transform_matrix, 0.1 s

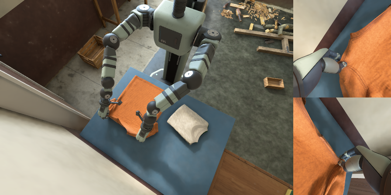R 693 -136 864, -3 -1 -100, 100 1 -3, 0, tips 13 43 100, 18 47 106, 6 48 106, -11 41 102. L 689 128 864, -5 0 -100, -100 0 5, 0, tips 16 -44 101, 18 -51 106, 4 -42 103, -10 -42 102. Base. Camera 737 241 1748, -30 -23 -93, -52 85 -5
right matrix: -0.007 0.999 -0.034 0.693 1.000 0.007 -0.008 -0.136 -0.007 -0.034 -0.999 0.864; gripper: 0.000; thumb: 0.013 0.043 0.100; index: 0.018 0.047 0.106; middle: 0.006 0.048 0.106; ring: -0.011 0.041 0.102
left matrix: -0.003 -0.999 -0.049 0.689 -1.000 0.003 0.001 0.128 -0.001 0.049 -0.999 0.864; gripper: 0.000; thumb: 0.016 -0.044 0.101; index: 0.018 -0.051 0.106; middle: 0.004 -0.042 0.103; ring: -0.010 -0.042 0.102
base: 0.000 0.000 0.000

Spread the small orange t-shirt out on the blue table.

right matrix: -0.008 0.999 -0.052 0.693 1.000 0.007 -0.005 -0.134 -0.005 -0.052 -0.999 0.864; thumb: 0.017 0.067 0.083; index: 0.016 0.024 0.093; middle: 0.004 0.036 0.099
left matrix: -0.003 -0.998 -0.069 0.689 -1.000 0.003 -0.005 0.126 0.005 0.069 -0.998 0.865; thumb: 0.018 -0.068 0.083; index: 0.016 -0.024 0.093; middle: 0.004 -0.037 0.100
